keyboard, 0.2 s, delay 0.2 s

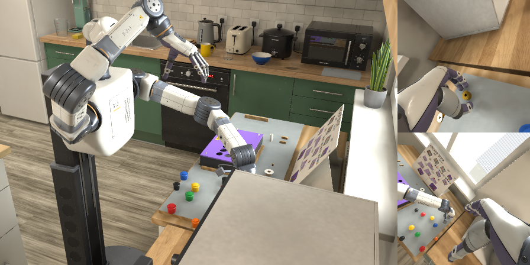R -34 378 1125, 0 100 0, 100 0 -5, 96, tips 15 -12 123, 21 106 124, 4 106 125, -13 107 122, -28 104 102. L 203 863 1054, 0 100 0, -46 0 89, 34, tips 15 -23 124, 24 -71 125, 6 -71 125, -10 -40 66, -21 -39 60. Camera 897, 1 45 89, 100 -2 0

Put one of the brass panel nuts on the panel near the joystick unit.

L> f1 x21 thumb 0 -12 0 index 0 10 0 middle 0 12 0
